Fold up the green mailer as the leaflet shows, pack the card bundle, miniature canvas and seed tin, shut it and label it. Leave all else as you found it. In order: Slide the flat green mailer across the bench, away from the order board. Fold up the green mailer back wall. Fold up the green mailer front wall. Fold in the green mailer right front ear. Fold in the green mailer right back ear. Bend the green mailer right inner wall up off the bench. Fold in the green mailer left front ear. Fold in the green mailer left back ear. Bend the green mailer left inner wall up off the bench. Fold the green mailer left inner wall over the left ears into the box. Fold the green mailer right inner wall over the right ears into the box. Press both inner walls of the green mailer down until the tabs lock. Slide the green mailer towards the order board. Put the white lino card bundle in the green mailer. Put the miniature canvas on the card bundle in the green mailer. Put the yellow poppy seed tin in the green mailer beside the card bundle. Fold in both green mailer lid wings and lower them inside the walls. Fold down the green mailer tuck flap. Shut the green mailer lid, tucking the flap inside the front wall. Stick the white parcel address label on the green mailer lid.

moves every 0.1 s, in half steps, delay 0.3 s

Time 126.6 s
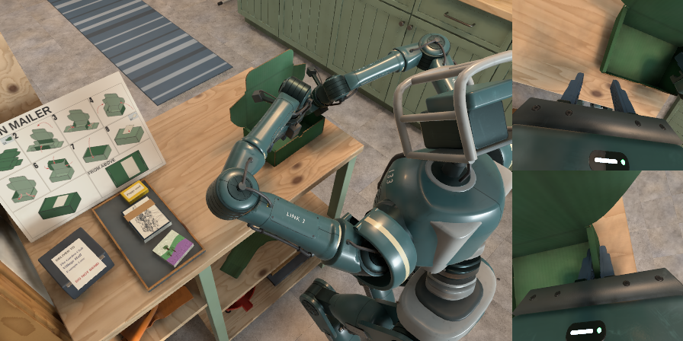C550 R534724499460580545575500567009e627668499 L511700439481597518568500573050e489652363

B503532497
B502528497
B502523498
B501517499
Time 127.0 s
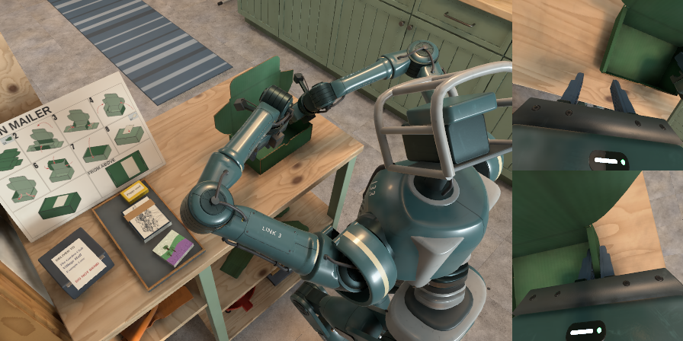C550 R524724491461580545575500566009e617668490 L500700432482597518569499572050e478652355

B501509499
hold
hold
hold
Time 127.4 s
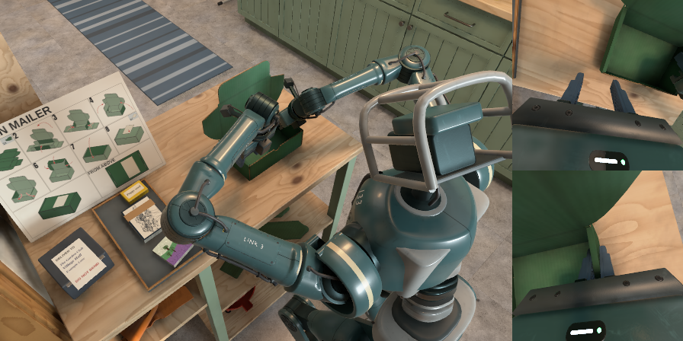C550 R517724486461580546576500565009e610668484 L493700427482597519569499572050e469652350

hold
hold
hold
R500498500500500500513 L474500489502472496505
R504488498498502498516 L447500477504444494509
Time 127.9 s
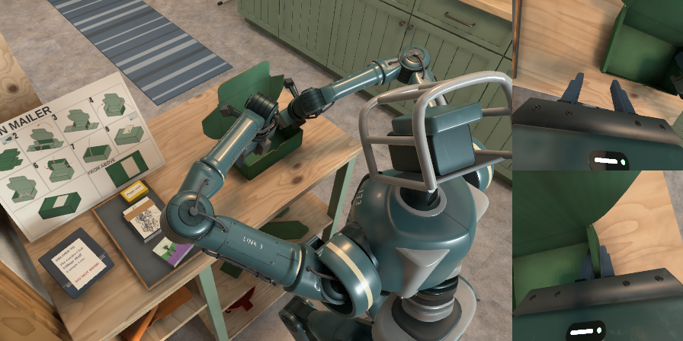C550 R517724487461580546576500565009e609668484 L493700427482597519570499572050e469652350

R514446494486502486500 L433502471506430492500
R526402487469502477520 L437502471506430492505
R540380489457508471500 L437500469506430492500e495502468
R552390493453518473520 L437500471506430492504e497500470
